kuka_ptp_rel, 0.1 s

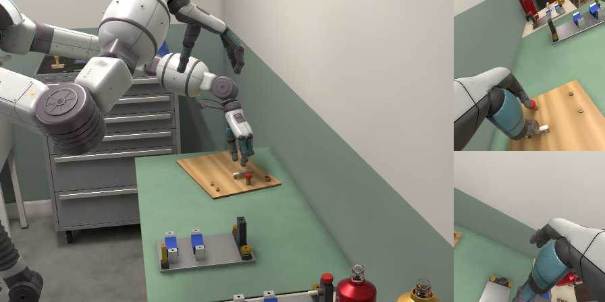R joints 88 37 -50 110 54 -105 54, 700 -122 523, 0 0 -100, 100 0 0, 119, tips 21 -14 152, 30 130 154, 6 130 155. L joints 76 46 -78 69 102 -49 -48, 797 284 91, 0 1 -100, -52 86 1, 16, tips 22 -32 153, 23 -83 155, 8 -55 93. Torso joints 545. Camera 699 -1644 892, 3 93 -37, 100 -3 -2

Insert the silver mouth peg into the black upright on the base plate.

L: PTP_REL {A1 -0.55, A2 -0.22, A3 0.58, A4 -1.27, A5 0.75, A6 -0.53, A7 -2.29}
